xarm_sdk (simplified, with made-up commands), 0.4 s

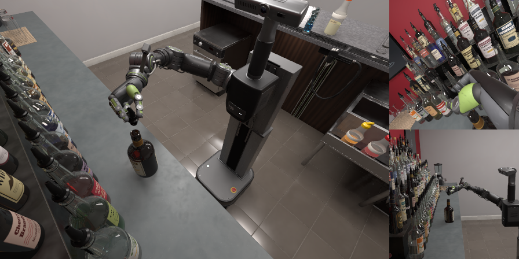R 605 -29 287, 19 96 -22, 98 -19 0, 11, tips 16 31 113, 19 67 113, 7 50 62, -12 46 56, -25 44 52. Camera 723 324 650, -45 -45 -77, -73 68 3
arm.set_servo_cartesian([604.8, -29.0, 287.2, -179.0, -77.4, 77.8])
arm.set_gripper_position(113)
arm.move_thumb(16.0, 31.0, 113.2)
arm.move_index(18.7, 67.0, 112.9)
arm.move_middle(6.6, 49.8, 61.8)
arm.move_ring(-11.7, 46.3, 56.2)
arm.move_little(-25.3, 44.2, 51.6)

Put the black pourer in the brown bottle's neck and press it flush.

arm.set_servo_cartesian([610.1, -39.9, 273.2, -179.4, -77.8, 78.3])
arm.set_gripper_position(0)
arm.move_thumb(18.9, 42.0, 110.2)
arm.move_index(19.4, 60.7, 111.9)
arm.move_middle(6.6, 50.7, 60.8)
arm.move_ring(-11.7, 47.3, 55.3)
arm.move_little(-25.3, 45.1, 51.6)
